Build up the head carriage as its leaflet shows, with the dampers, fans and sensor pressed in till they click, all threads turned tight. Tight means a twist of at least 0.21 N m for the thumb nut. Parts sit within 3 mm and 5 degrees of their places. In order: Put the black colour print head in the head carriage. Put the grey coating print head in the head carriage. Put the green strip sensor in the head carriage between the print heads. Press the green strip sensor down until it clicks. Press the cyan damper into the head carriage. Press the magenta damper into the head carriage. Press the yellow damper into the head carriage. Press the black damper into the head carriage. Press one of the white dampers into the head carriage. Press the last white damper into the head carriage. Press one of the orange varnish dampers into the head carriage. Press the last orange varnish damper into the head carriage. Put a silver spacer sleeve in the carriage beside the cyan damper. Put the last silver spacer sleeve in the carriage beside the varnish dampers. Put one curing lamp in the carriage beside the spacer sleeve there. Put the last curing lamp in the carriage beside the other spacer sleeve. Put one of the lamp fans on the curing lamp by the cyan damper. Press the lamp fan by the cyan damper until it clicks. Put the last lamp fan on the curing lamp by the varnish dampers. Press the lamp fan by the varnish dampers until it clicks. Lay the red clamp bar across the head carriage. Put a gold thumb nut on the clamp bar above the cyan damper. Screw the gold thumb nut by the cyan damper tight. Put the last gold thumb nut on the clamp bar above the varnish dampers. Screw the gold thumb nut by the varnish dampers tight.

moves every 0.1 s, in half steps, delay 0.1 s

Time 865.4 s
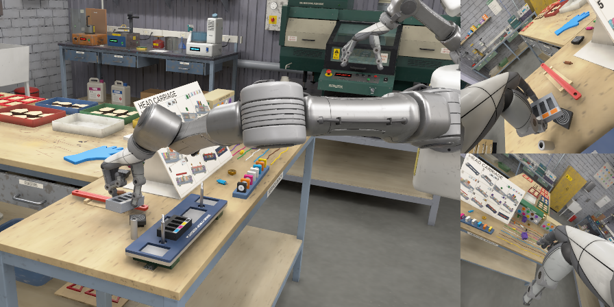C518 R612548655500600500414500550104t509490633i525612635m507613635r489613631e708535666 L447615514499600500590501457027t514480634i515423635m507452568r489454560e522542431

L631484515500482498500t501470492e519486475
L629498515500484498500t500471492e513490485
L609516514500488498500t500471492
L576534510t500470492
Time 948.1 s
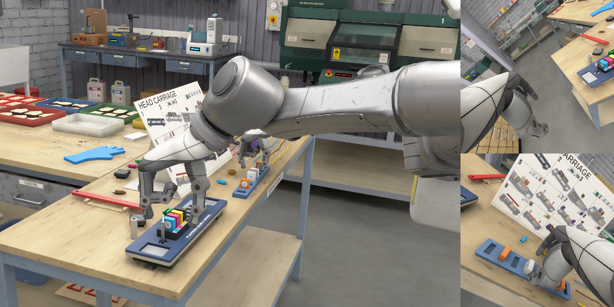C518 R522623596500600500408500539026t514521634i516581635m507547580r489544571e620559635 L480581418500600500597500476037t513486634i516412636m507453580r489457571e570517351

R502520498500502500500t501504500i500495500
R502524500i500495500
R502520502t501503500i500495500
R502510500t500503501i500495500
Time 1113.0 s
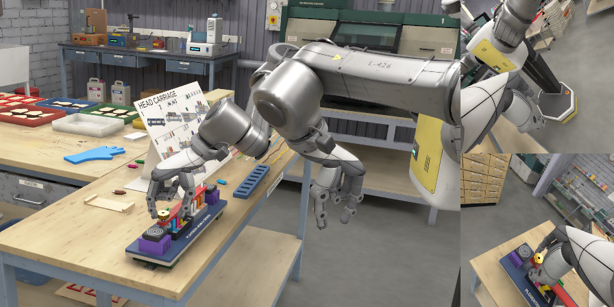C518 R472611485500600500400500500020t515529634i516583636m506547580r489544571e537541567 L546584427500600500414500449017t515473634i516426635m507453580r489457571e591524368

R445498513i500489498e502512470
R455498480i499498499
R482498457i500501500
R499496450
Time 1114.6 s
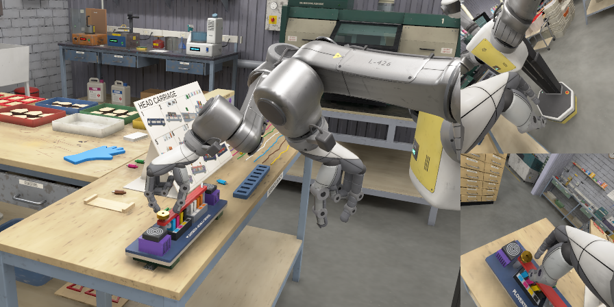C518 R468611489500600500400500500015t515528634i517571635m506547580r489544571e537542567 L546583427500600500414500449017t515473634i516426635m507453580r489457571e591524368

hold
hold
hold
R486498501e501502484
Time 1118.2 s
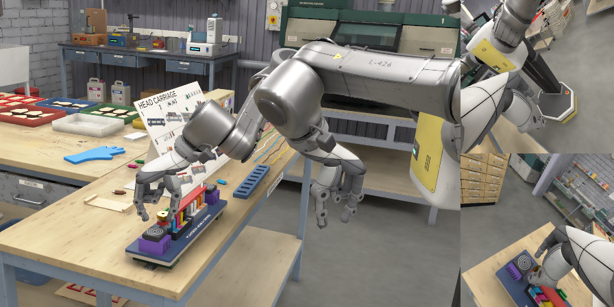C518 R468612478500600500400500500017t515527634i517574636m506547580r489544571e538542557 L546584427500600500414500449017t515473634i516426635m507453580r489457571e591524368

R524496545t500499501
R505496554
R499500562
R490498544i499485498
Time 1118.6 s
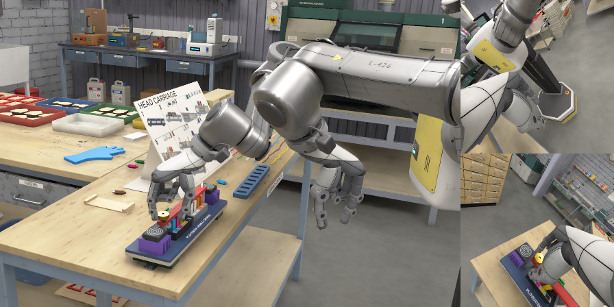C518 R472612485499600500400499500020t515529635i517584637m506547580r489544571e537540567 L546584427500600500414500449017t515473634i516426635m507453580r489457571e591524368

R475498517i500488498
R478498501i500497499
Ri499501500
R500498502i500503501
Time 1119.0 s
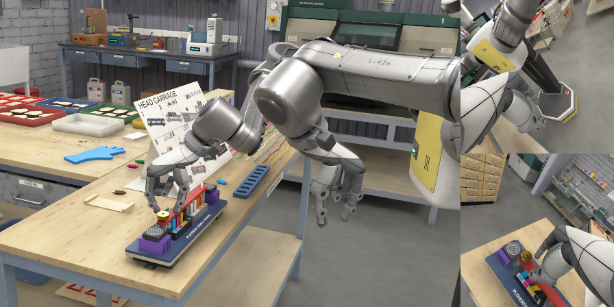C518 R468612489500600500400500500015t515528635i517571635m506547580r489544571e537541567 L546583427500600500414500449017t515473634i516426635m507453580r489457571e591524368

hold
Ri500501500
hold
R494498500
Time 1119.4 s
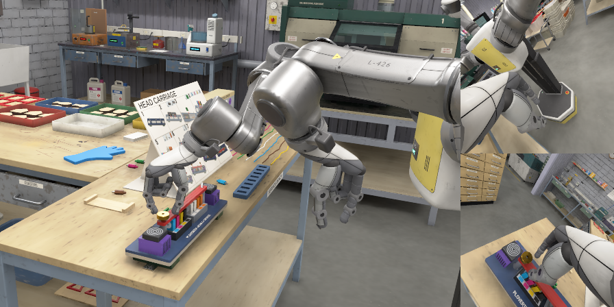C518 R468612489500600500400500500016t515528635i517573636m506547580r489544571e537541567 L546583427500600500414500449017t515473634i516426635m507453580r489457571e591524368

R476498501
R472498491
R486498471
R500498456e507510446
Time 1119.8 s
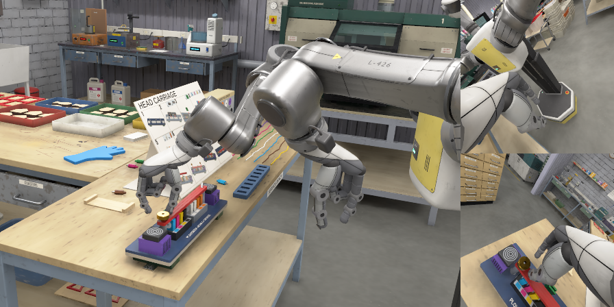C518 R464612487501600500400501500016t515528635i517573635m506547580r489544571e537543562 L546583427500600500414500449017t515473634i516426635m507453580r489457571e591524368

R507496446e509506440
R523498449t502510498
R552500473t503515498
R558498507t502510498
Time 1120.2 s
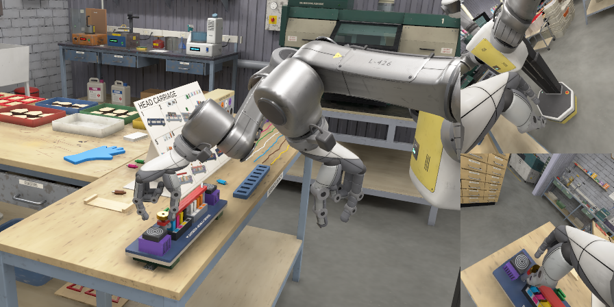C518 R467612478500600500400500500018t514526635i517573635m506547580r489544571e538543556 L546583427500600500414500449017t515473634i516426635m507453580r489457571e591524368

R536496538t500501500
R513496553t500498500
R503498562e496492544
R487500551i498487498e499496528
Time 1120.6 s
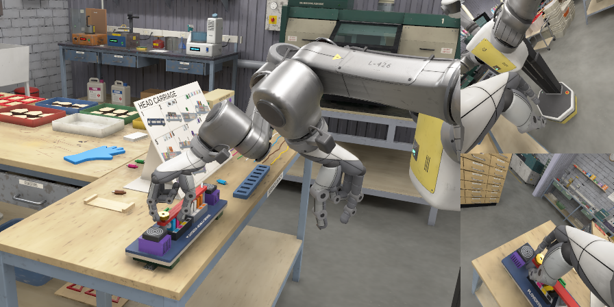C518 R472612484499600500400499500021t515529634i517585637m506547580r489544571e537540566 L546583427500600500414500449017t515473634i516426635m507453580r489457571e591524368

R455498526i500487498e501512490
R446498495i500496499
R470500466i500500501
R492498454i500502501
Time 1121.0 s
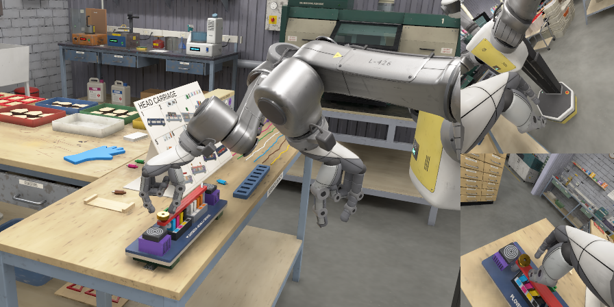C518 R464612488501600500400501500015t515528634i517572635m506547580r489544571e537542561 L546583427500600500414500449017t515473634i516426635m507453580r489457571e591524368

R503496448
R522498455t502512500
R551498475t503515499e502486498
R558498507t502510499
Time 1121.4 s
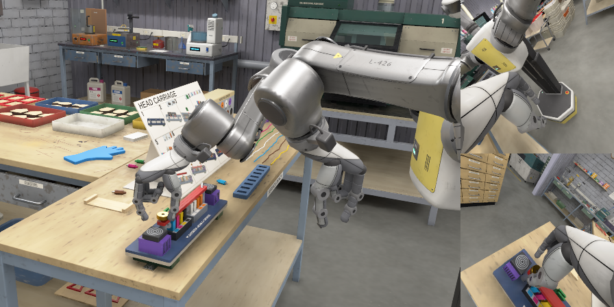C518 R467612478500600500400500500019t514526635i517574636m506547580r489544571e538542556 L546583427500600500414500449017t515473634i516426635m507453580r489457571e591524368

R536496536t500501500
R513498553t500498500
R503500560
R485500551t500498500i499487498
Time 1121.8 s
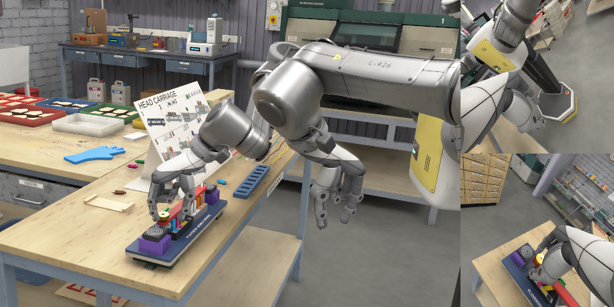C518 R472612482499600500400499499020t515530634i518585637m506547580r489544571e537540563 L546583427500600500414500449017t515473634i516426635m507453580r489457571e591524368

R454498528i499486498
R446496495i499495499
R470498466i499500500e505510440
R493498452i500502500
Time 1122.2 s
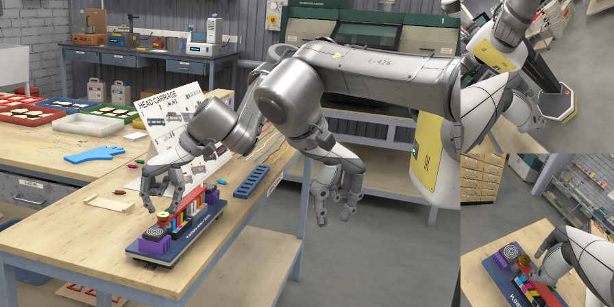C518 R464612488501600500400501500015t515528634i516571635m506547580r489544571e537542561 L546583428500600500414500449017t515473634i516426635m507453580r489457571e591524368

R503496448
R522498455t502511499i500501500
R551498475t503515498
R558498505
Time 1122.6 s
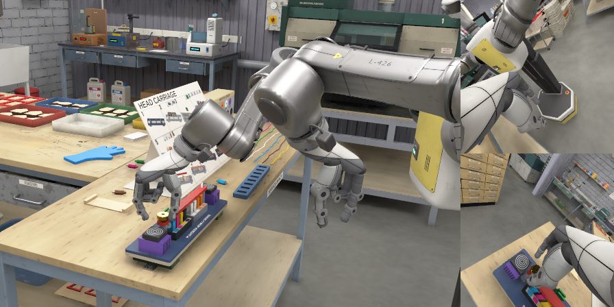C518 R467612478500600500400500500019t514525634i517573635m506547580r489544571e538542556 L546583427500600500414500449017t515473634i516426635m507453580r489457571e591524368

R536496536t500501500
R513496553e496488544
R503498562
R493500558t500499500i497489498
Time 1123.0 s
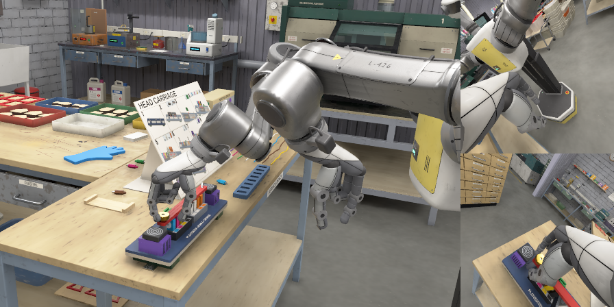C518 R473612482499600500400499499022t515529634i519586637m506547580r489544571e537539565 L546584426500600500414500449017t515473634i516426635m507453580r489457571e591524368

R480500537i497483498
R476496499i499493499
R486498467i499500500
R498500460i500502500
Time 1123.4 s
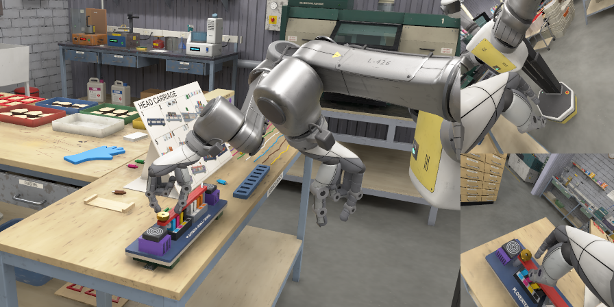C518 R469612488500600500400500500015t515528634i516571635m506547580r489544571e537541564 L546583428500600500414500450017t515473634i516426635m507453580r489457571e591524369

hold
R502496500
hold
hold
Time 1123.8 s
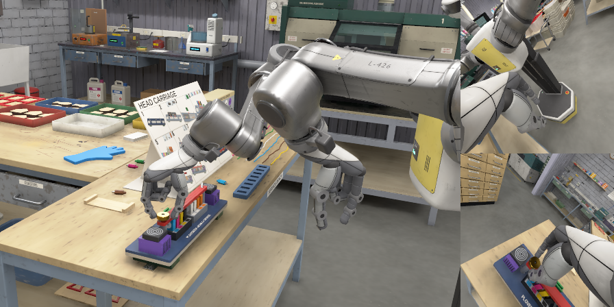C518 R468612484500600500400500500016t515528634i516573635m506547580r489544571e537541561 L546583427500600500414500449017t515473634i516426635m507453580r489457571e591524368

R502500500500506500500t500503500i500498500
R502500500500510500500t501504500i500497500
hold
Rt500499500i500497500
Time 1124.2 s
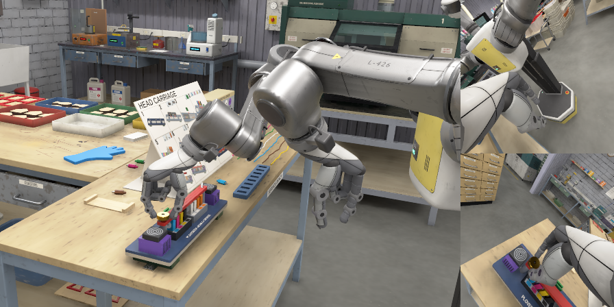C518 R468612483500600500400500505013t515530634i516572635m506547580r489544571e537542560 L546583427500600500414500449017t515473634i516426635m507453580r489457571e591524368

Rt500501500i500501500
Rt501516496i502485496m500500498r500500499
Rt503527491i504475491m500500496r500500497
Rt502522493i503481493
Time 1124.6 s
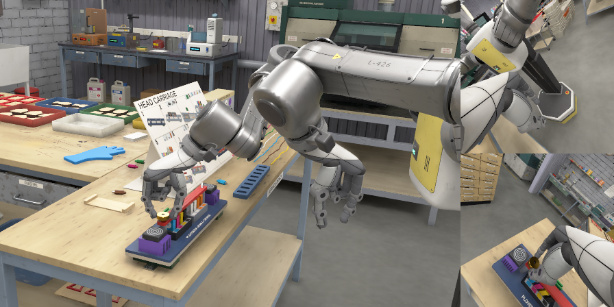C518 R468612484500600500400500505011t515531634i517569635m506547579r489544571e537542560 L546583427500600500414500449017t515473634i516426635m507453580r489457571e591524368

Rt502524492i503479492m500500497r500500497
Rt503528490i504474490m500500497r500500497
R504498500500504500500t504535485i506469486m500500497r500500497
R504498500500518500500t505539482i507465483m500500497r500500497
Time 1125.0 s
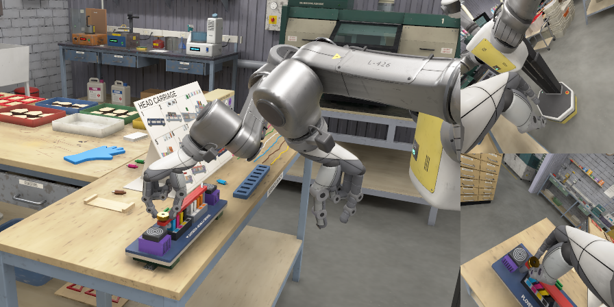C518 R468612484500600500400500506009t516532634i517568634m507548574r489544566e537542560 L546583427500600500414500449017t515473634i516426635m507453580r489457571e591524368

R504498500500534500500t505542479i508462480m500500497r500501497e506502456
R502498498500542502500t505543478i508461478m500500497r500501497
R502498498500542502500t505543478m500500497r500501497
R502498498500528500500t506543478m500500497
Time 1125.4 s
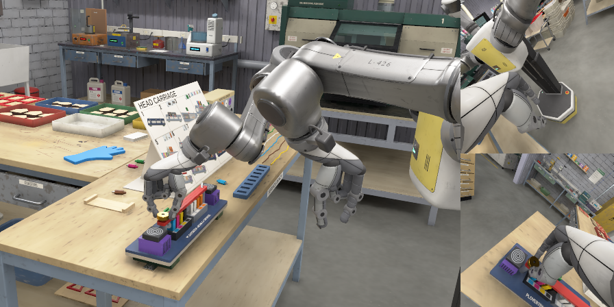C518 R468612484500600500405500531009t516533634i517568634m507548571r489545562e538542552 L546583427500600500414500449017t515473634i516426635m507453580r489457571e591524368

R502498500t505543478i507461479m500501497r500501498
Rt505543478
Rt505543478r500502499
R502498500500504502500t505543478
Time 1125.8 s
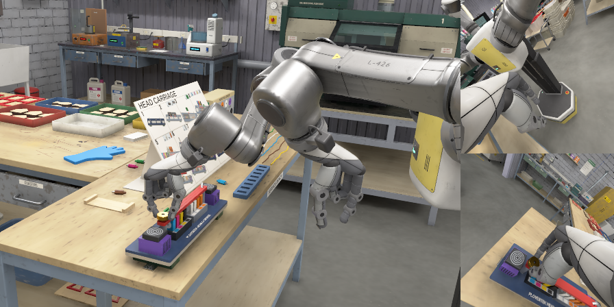C518 R468612484500600500406500535009t516533634i518568634m507549568r489546560e539543551 L546583427500600500414500449017t515473634i516426635m507453580r489457571e591524368

R502498500500518500500t505543478
R502498500500534500500t506543478
R502498500500544500500t506543478
R502498500500542500500t506543478
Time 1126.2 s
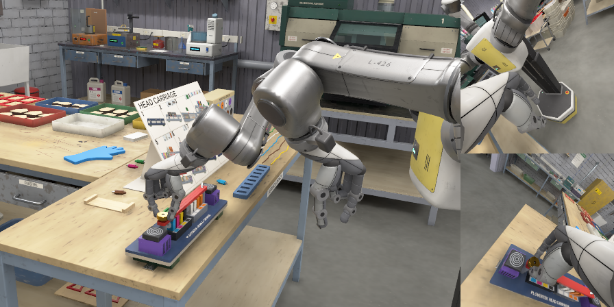C518 R468612484500600500415500553009t516533634i518568634m507549568r489547560e540545544 L546583427500600500414500449017t515473634i516426635m507453580r489457571e591524368

R502498502500528500500t506543478
Rt506543478
Rt506543478
Rt506543478
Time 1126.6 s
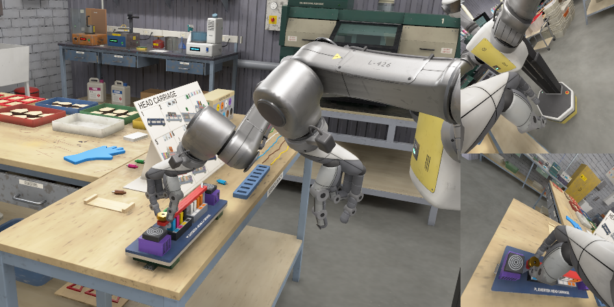C518 R468612484500600500422501562009t516533634i517568634m507549568r489547560e542546540 L546583427500600500414500449017t515473634i516426635m507453580r489457571e591524368

Rt506543478
Rt506543478
R502498502500504502500t506543478
R502498502500516502500t506543478
R502498502500522500500t506543478
R502498502500516500500t506544478
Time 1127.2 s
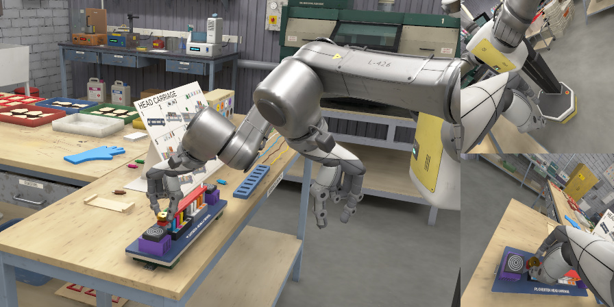C518 R468612483500600500426500567009t516533634i517568634m507549568r489547560e543548536 L546583427500600500414500449017t515473634i516426635m507453580r489457571e591524368

Rt506543478
Rt506543478
Rt506543478
R504498502500500500500t506544478
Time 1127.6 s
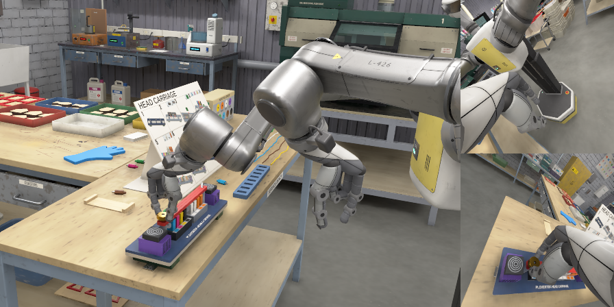C518 R468612484500600500429500570009t516533634i518568634m507549568r489547560e543548535 L546583427500600500414500449017t515473634i516426635m507453580r489457571e591524368

Rt506543478
Rt506543478
Rt506543478
R504498502500500500500t506543478
Rt506543478
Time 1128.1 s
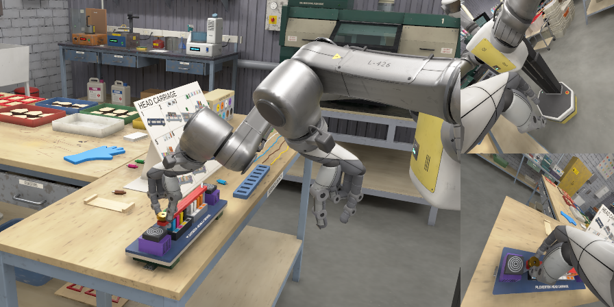C518 R468612484500600500428500570009t516533634i518568634m507549568r489547560e543548536 L546583427500600500414500449017t515473634i516426635m507453580r489457571e591524368

Rt506543478
Rt506543478
Rt506543478
Rt503524492i503479492
Rt500500499i500499500
Rt500499500i500501500
hold
Rt500501500i500500499
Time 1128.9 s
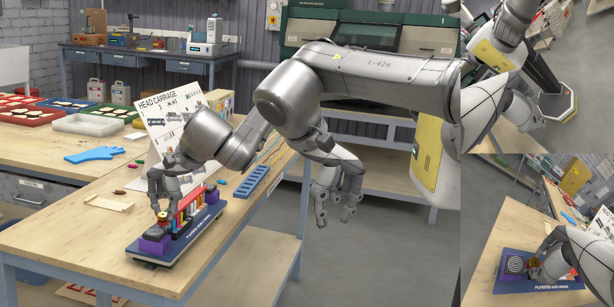C518 R468612483500600500428500570013t515530634i518570635m507549568r489547560e543548536 L546583427500600500414500449017t515473634i516426635m507453580r489457571e591524368

Rt500500499i500501500
Rt500496499i500504500m500500501
Rt499491500i499509501m500499506r500498505
Rt499493501i499509501m500498508
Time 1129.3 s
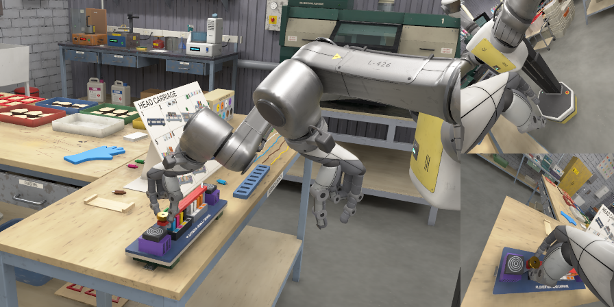C518 R468612483500600500429500570018t515527633i518574635m507548569r489547561e543548536 L546583427500600500414500449017t515473634i516426635m507453580r489457571e591524368

Rt500497501i499505501m500498508r500499506
Ri499500500m500500506r500499506
Ri499497500m500500504r500499505
R502496502m500501503r500498504
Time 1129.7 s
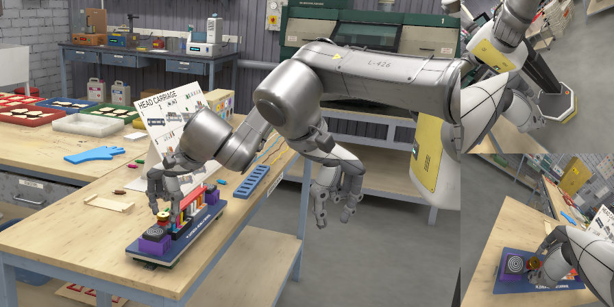C518 R468612483500600500429500570023t514524634i516579636m507547578r489544569e543548536 L546583427500600500414500449017t515473634i516426635m507453580r489457571e591524368

R500496500r500499502
R500496500500496500500
R502498502500484500500
R502498504500470502500
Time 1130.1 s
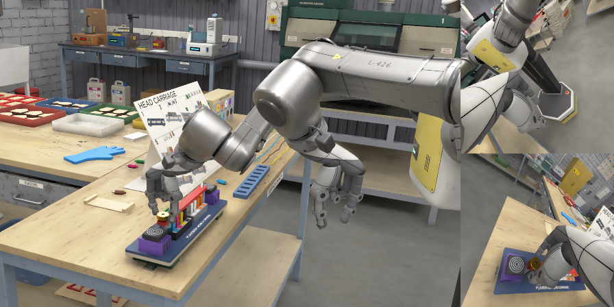C518 R468612483500600500425500566022t514524634i516577636m507547580r489543571e543548537 L546583427500600500414500449017t515473634i516426635m507453580r489457571e591524368

R504498504500456502500
R504498504500446500500
R504498502498438500500e481484565
R502496502498438500500
